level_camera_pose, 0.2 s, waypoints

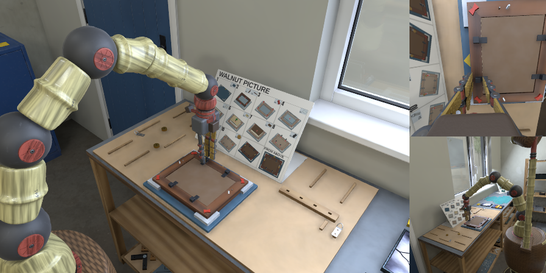R -8 745 920, 0 100 -1, -68 -1 -74, 26. Camera 1597, -1 58 81, 100 2 0
R498686480500600499432499426026

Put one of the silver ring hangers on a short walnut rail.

R504680476500600500433500425026
